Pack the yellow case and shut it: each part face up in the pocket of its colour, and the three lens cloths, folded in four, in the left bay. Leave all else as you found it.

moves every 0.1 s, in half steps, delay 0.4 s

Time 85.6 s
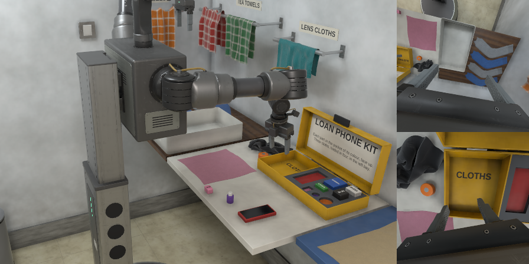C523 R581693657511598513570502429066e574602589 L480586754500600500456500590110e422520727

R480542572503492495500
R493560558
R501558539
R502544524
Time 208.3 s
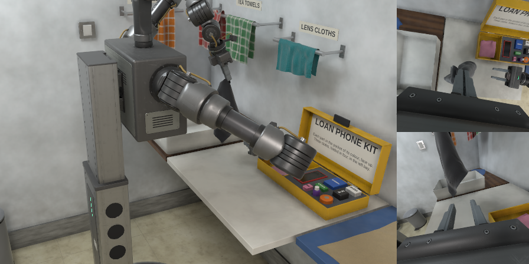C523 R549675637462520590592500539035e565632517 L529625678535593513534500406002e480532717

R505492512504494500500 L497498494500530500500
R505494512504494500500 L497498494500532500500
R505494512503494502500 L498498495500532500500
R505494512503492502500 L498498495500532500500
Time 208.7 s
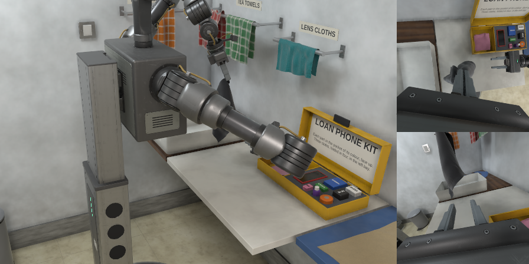C523 R550674639458517589590501543035e566632519 L528624677538593504512500401002e477534723

R502492513503492502500 L497498494500532500500
R502494513503492502500 L495498493499532502500e488510521
R501494514503492502500 L497498494499532502500
R503494515503492502500 L498498492500532500500
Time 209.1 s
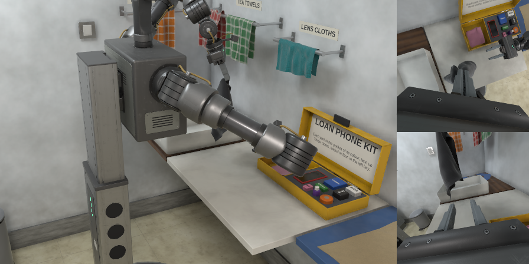C523 R551672641454514588588500547035e567633523 L528624675538593496489500401002e475537729

R502494517503492502500 L498500492500532500500
R503494515503492502500 L498498492500530500500
R501494514503492502500 L496498491500532500500
R500494516503492504500 L496498491500532500500
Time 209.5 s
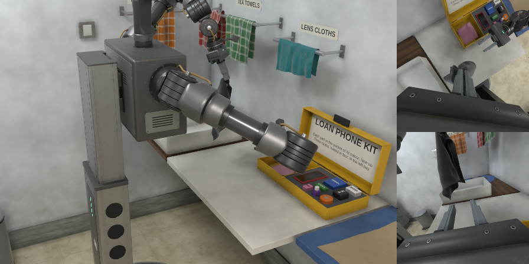C523 R552671644448511585585500552035e568633527 L527623674535593488467500406002e472540733

R502494517503492502500 L496498491500532500500
R502492517503492502500 L496498491498532499500
R502494517503492502500 L495498493498532499500
R502494517503492502500 L497498494500530500500e497504505
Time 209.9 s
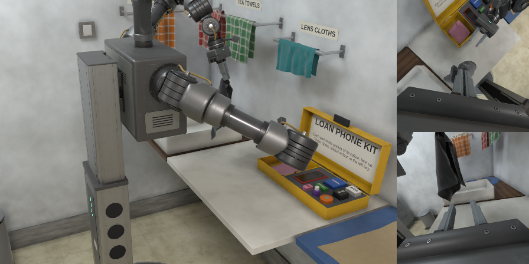C523 R552670647443508582582500557035e570634532 L526623672532593480447500415002e472543737

R500496512502492501500 L497498494500524500500
R501496507 L498498495500518500500
R500498504500498500500
hold
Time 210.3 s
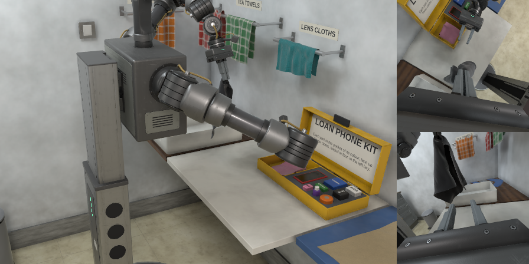C523 R553669650439505579579500561035e571634538 L526623671527592473429500429002e471546739

R500500500 L498500499500500500500
hold
hold
L500500500
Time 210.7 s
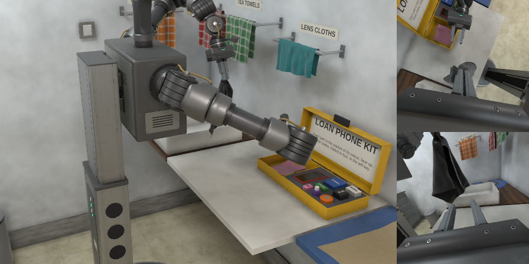C523 R553668652436504576577500564035e572634541 L525623670523593470420500440002e471546740

hold
hold
hold
hold
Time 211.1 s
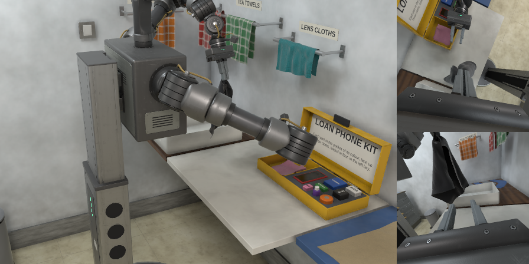C523 R553668652436504576576500564035e572634541 L525623669523593470420500440002e471546740

hold
hold
hold
hold
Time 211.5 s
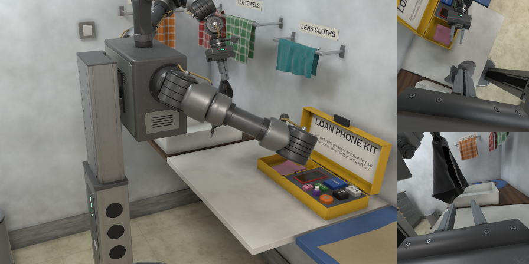C523 R553668652436504576576500564035e572634541 L525623670523593470420500440002e471546740

hold
hold
hold
hold
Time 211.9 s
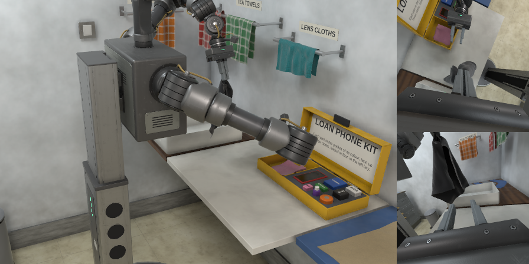C523 R553668652436504576576500564035e572634541 L525623670523593470420500440002e471546740

hold
hold
R490502513502498501495
R481502526502496501500
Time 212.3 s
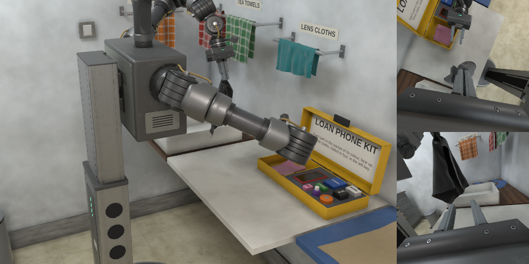C523 R553668652436504576576500564035e572634541 L525623670523593470420500440002e471546740

R469504542501494503500
R463506553501492503500
R459508557502490501500
R457508556502492501500
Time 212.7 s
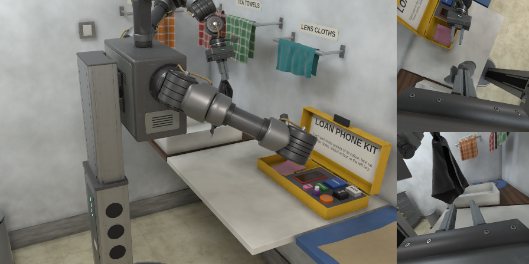C523 R552668654435503576576500565030e572634542 L525623669523593470420500440002e471546740

R457506556502492501500
R455504555501494503500
R454502552502496501500
R452502549
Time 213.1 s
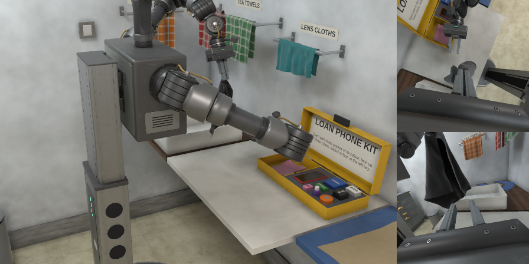C523 R544669664430502572572500570030e572638553 L525623670523593470420500440002e471546740

R460500539
R474500526
R486498513
hold
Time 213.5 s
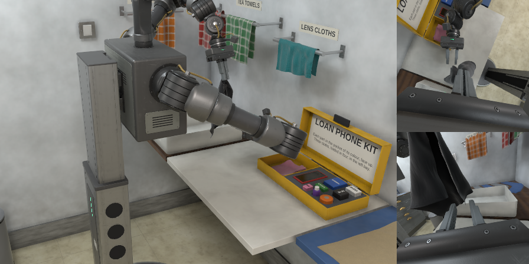C523 R535670675428500569569500572030e570641565 L525623670523593470420500440002e471546740

hold
hold
R500500500
hold
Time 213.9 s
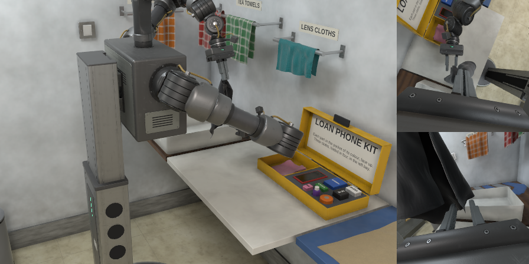C523 R530670680428500569569500572030e568643570 L525623670523593470420500440002e471546740

hold
R500500500500500500470
hold
hold
hold
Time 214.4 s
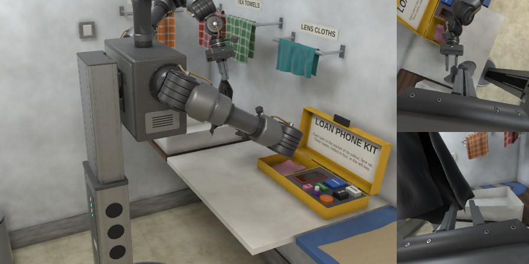C523 R530670680428500569569500572030e568643570 L525623670523593470420500440002e471546740

hold
hold
hold
hold
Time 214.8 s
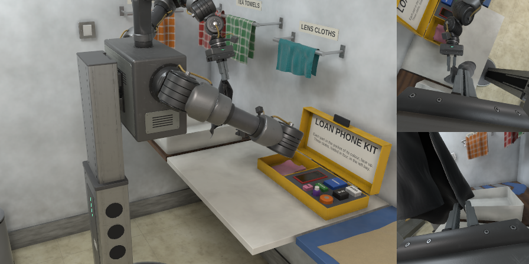C523 R530670680428500569569500572007e568643570 L525623670523593470420500440002e471546740

hold
hold
hold
hold
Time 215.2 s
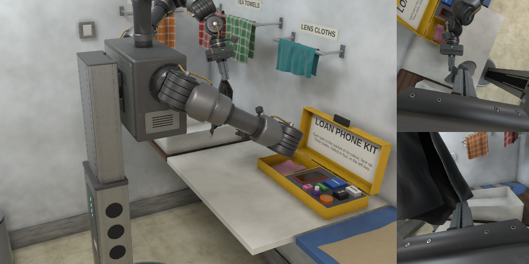C523 R530670680428500569569500572002e568643570 L525623670523593470420500440002e471546740

hold
hold
R503492490494502494500 L495502509498502499500
R507484479488504489500 L492506518497502498500
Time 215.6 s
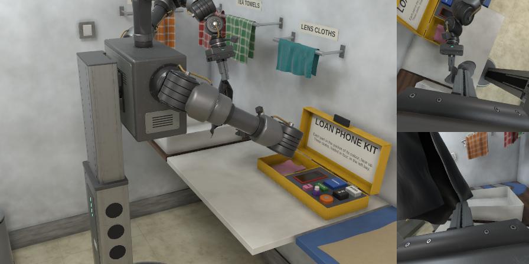C523 R530670680428500569569500572002e568643570 L525623670523593470420500440002e471546740

R511476467482506483500 L488508530495504497500
R511472460478506478500 L484510537494504494500
R513468457474508476500 L483512539492504493500
R516466456473508475500 L483516539491506495500
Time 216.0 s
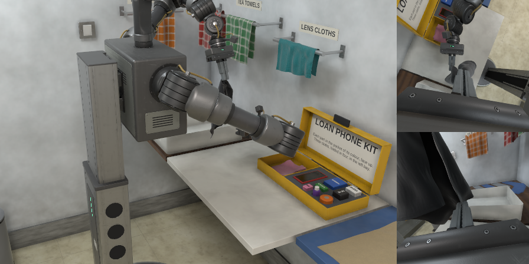C523 R531669679428503570570500572002e569642569 L525623671523592469420500440002e471546740

R513464461474506476500 L487518536491506495500
R513460464474506476500e520408481 L489520533491504495500
R509458468473508478500 L489522528491504495500
R507454472472508480500 L491522525490506494500
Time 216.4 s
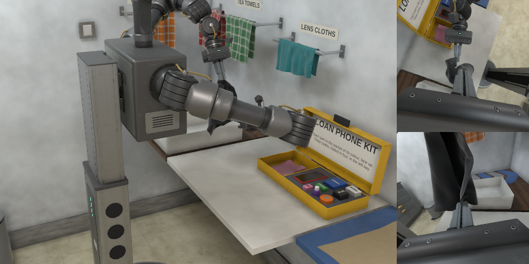C523 R533664671434525571574501568002e575629560 L522625678526590464418500442002e464552748

R503452474471508479500 L492524523491506492500
R505452475471508479500 L493526521491504492500
R506450478472508477500 L493528517490504494500
R506450478472508480500 L495528513490504494500e473538519
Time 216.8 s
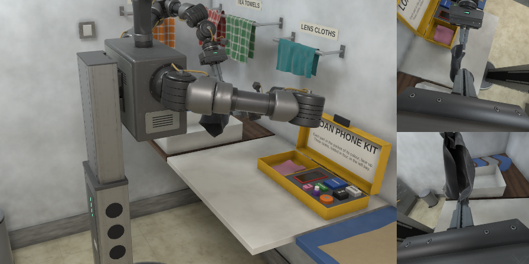C523 R535655664444548568577501563002e579611554 L519630684527586457416499445002e456560756

R504450481472508480500 L497528510488504493500e476536514
R500454484472508480500 L499528506488504493500
R497456489470508481500 L501530503488504493500
R495458493469508482500 L501530498488504493500
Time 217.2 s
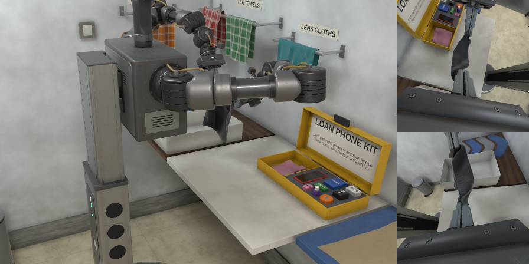C523 R537645659457568559581501559002e580592556 L518635688530581450414500449002e449569762

R495456497469508482500 L503530495488504493500
R495456497470510481500e452406560 L505530491486504492500
R495456497471510482500e446412559 L506530490486504492500
R493458496470508483500 L504528489488502493500
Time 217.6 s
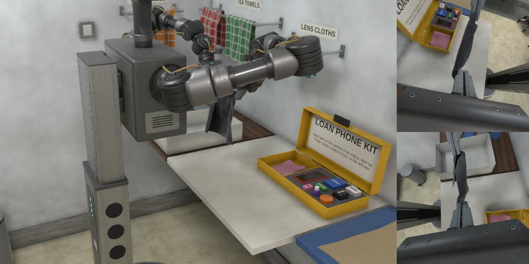C523 R537636656470584546584501554002e576573563 L518641689532575443413500451002e445577765

R495466497476506486500 L503522490490502494500
R497474498483504490500 L503516495493502496500
R499486497 L501510498
hold
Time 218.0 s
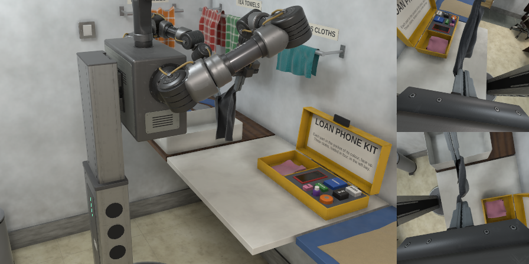C523 R536627655484595528588501548002e567554575 L519647687534568435411500454002e444585767

hold
hold
R501498498500500500500
R500498500
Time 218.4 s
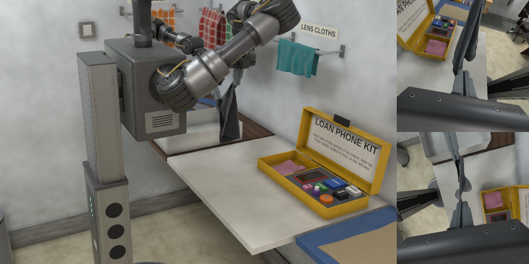C523 R535623655490598518589500545002e559545582 L519650686535564431411500455002e443589767

hold
hold
hold
L499502502
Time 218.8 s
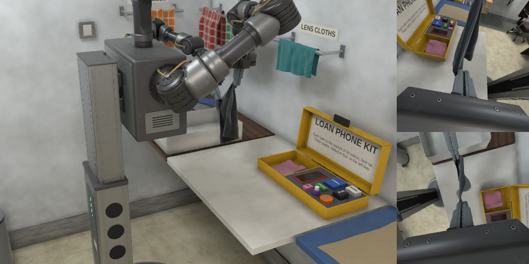C523 R535623655490598518589501545002e559545583 L520650686535564431411500455002e443590767

hold
hold
hold
hold
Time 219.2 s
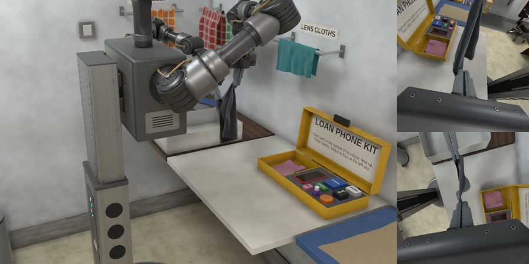C523 R535623655490598518589501545002e559545583 L520650686535564431411500455002e443590767

hold
hold
hold
hold
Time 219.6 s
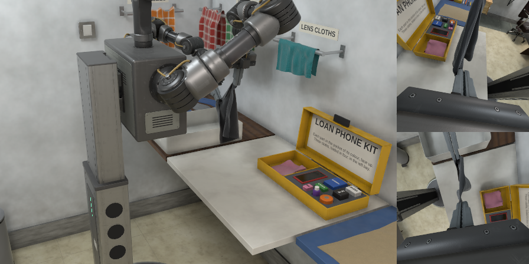C523 R535623655490598518589501545002e559545583 L520650686535564431411500455002e443590767

hold
hold
hold
hold
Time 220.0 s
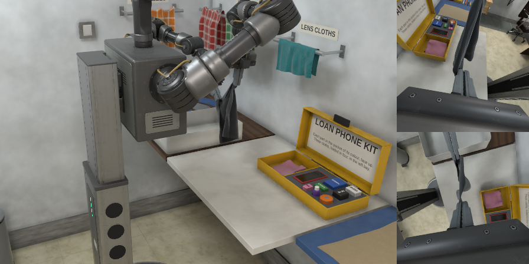C523 R535623655490598518589501545002e559545583 L520650686535564431411500455002e443590767

hold
hold
hold
hold
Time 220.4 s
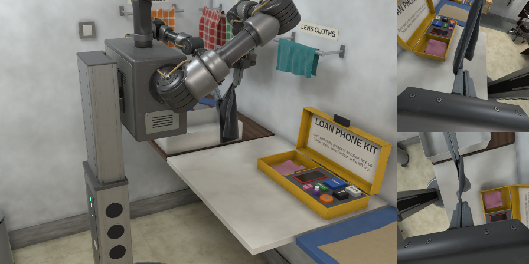C523 R535623655490598518589501545002e559545583 L520650686535564431411500455002e443590767

hold
hold
hold
L499502502502500501533
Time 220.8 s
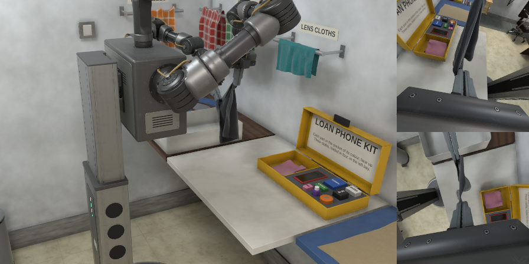C523 R535623655490598518589501545002e559545583 L520650686535564431411500455002e443590767

hold
hold
hold
hold
hold
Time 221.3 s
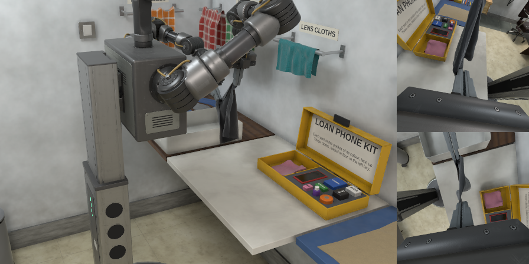C523 R535623655490598518589501545002e559545583 L520650686535564431411500455009e443590767

hold
hold
hold
hold
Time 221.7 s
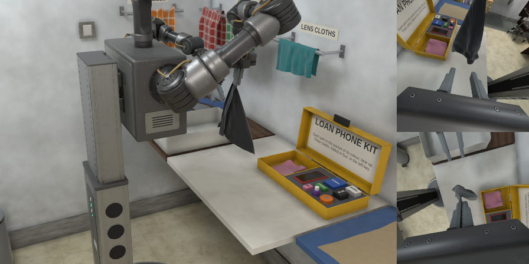C523 R535623655490598518589501545002e559545582 L520650686535564432411500455035e443590767

hold
R500500500498502499500 L499504502497500498500
R500500500497500498500 L498510503489500496500
R500500500493500496500 L495520509482500492500
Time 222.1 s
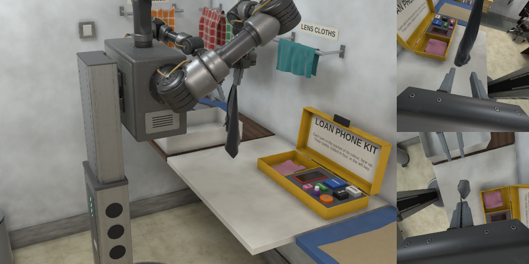C523 R535623655490598518589501546002e559545582 L520650686535564432411500455035e443589767

R500500500490500494500 L493526512476500489500
R499498502486500492500 L493532512473500487500
R499498502486500492500 L494534510472500484500
R500498500483500493500 L497534505472498484500
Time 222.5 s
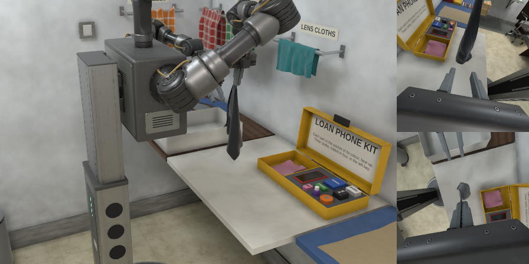C523 R535623655491598517589500546002e559545583 L519651687536560429411500455035e442591768

R501498498483500493500 L499530502471498486500
R501498498483500490500 L501528498471500486500
R500498500483500490500e454476541 L501528498471500486500e506544497
R498496499483500490500e443470539 L499528497474500485500e511546492
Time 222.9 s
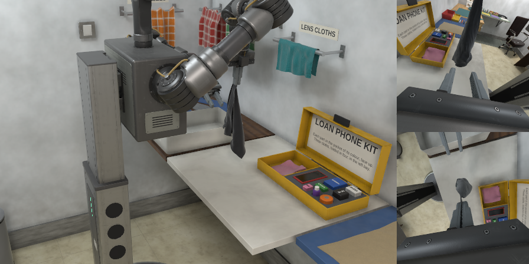C523 R535622655496600507589500545002e554542589 L518658689541542419411500455035e435602769

R498496499483500490500 L499528497474500485500
R498496499484500491500 L500526496476500489500
R500498500487502495500 L501520498482500492500
L501512498488500493500
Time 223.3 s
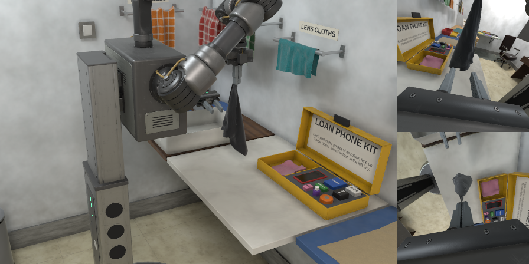C523 R535622655502600495589501545002e547539597 L518664689544521413411500455035e434612768

R501500498498500499500
hold
R499498497
hold
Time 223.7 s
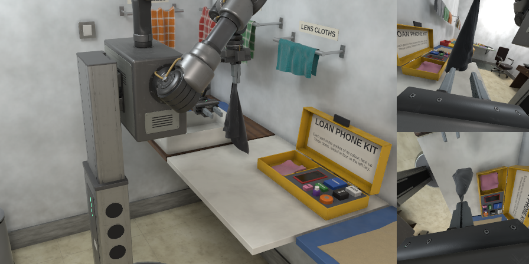C523 R535621655507599485589501545002e537535604 L518669689545505411411500455035e436621766

hold
hold
hold
hold
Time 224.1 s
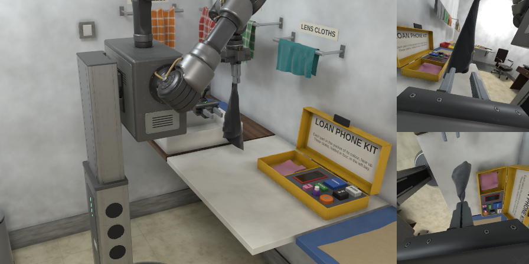C523 R535621655507599485589500545002e537535605 L518669688545503411411500455035e436623765

hold
hold
hold
hold
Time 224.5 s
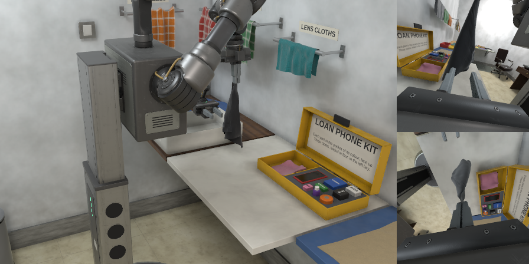C523 R535621655507599485589500545002e537535604 L518669689545503411411500455035e436623765

hold
hold
hold
hold
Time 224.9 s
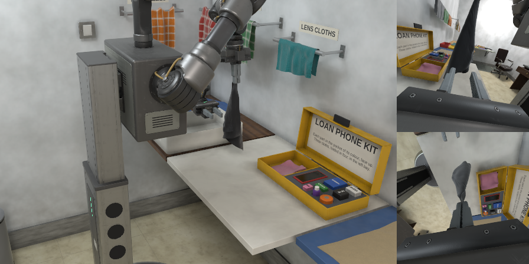C523 R535621655507599485589500545002e537535604 L518669689545503411411500455035e436623765

hold
hold
hold
hold
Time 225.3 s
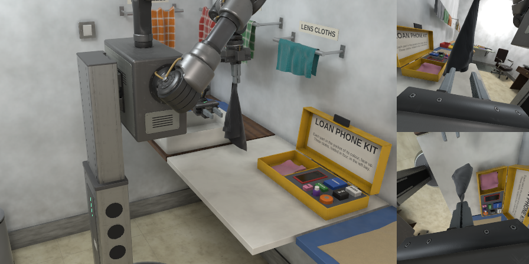C523 R535621655507599485589500545002e537535604 L518669689545503411411500455035e436623765

hold
hold
hold
hold
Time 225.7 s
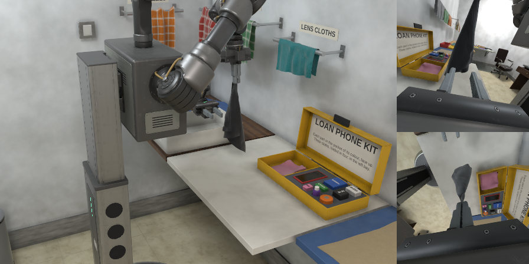C523 R535621655507599485589500545002e537535604 L518669689545503411411500455035e436623765

hold
hold
hold
hold
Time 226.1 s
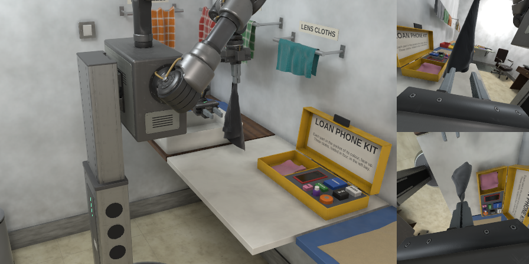C523 R535621655507599485589500545002e537535604 L518669689545503411411500455035e436623765

hold
hold
hold
hold
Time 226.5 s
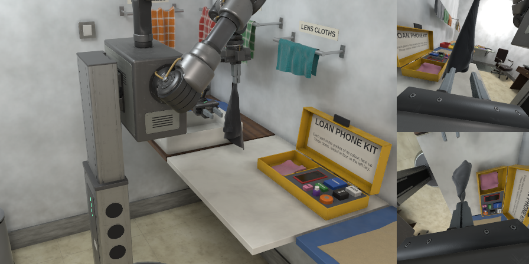C523 R535621655507599485589500545002e537535604 L518669689545503411411500455035e436623765

hold
hold
hold
hold
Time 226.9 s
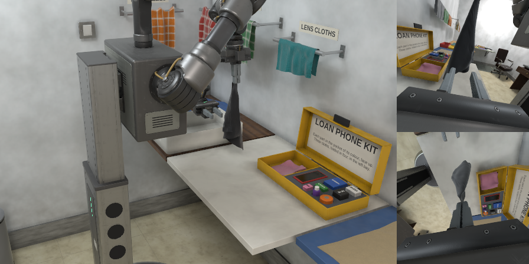C523 R535621655507599485589500545002e537535604 L518669689545503411411500455035e436623765

hold
hold
hold
hold
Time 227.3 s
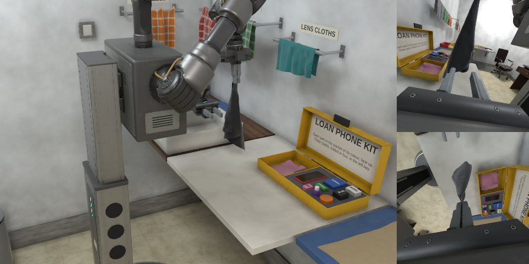C523 R535621655507599485589500545002e537535604 L518669689545503411411500455035e436623765

hold
hold
hold
hold
